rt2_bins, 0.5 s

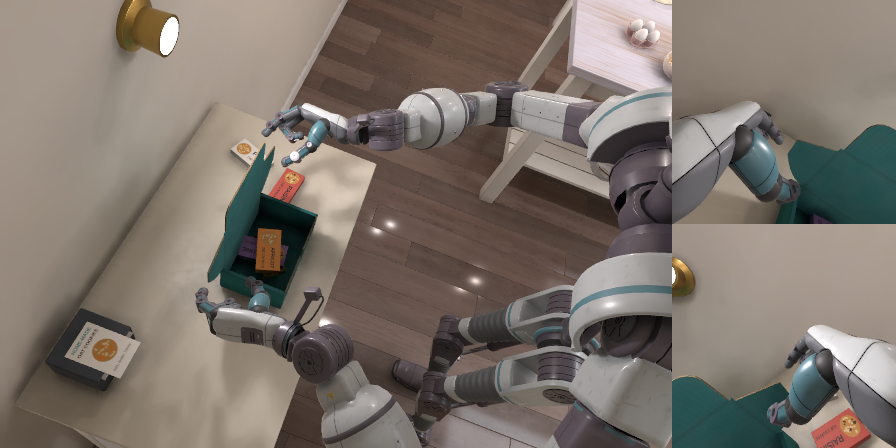R 726 -93 194, 53 69 -49, 79 -61 0, 48, tips 22 11 154, 21 105 155, 9 54 93. L 670 276 178, 53 -64 -55, -77 -64 1, 47, tips 21 -12 153, 21 -104 154, 9 -54 93. Base. Camera 504 646 1112, 2 -55 -84, -92 -34 20

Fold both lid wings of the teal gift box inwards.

0 128 128 128 128 128 128 152 128 128 128 128 128 128 128 128 128 151 133 140 120 122 136 155 128 128 128 128 128 128 128 128 128 128 128 128
